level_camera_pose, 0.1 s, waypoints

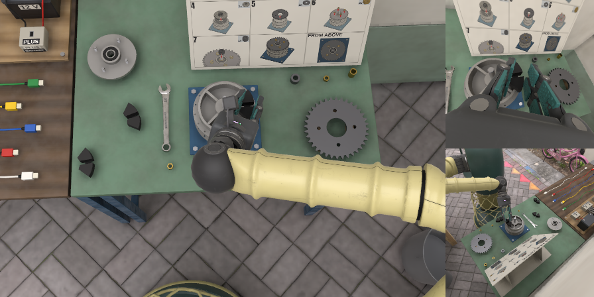R 51 960 349, 27 64 72, 93 0 -36, 27. Camera 1115, 0 97 26, 100 0 0
R513740337527564572593500464027

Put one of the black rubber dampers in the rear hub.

R510743339528564571593501463000
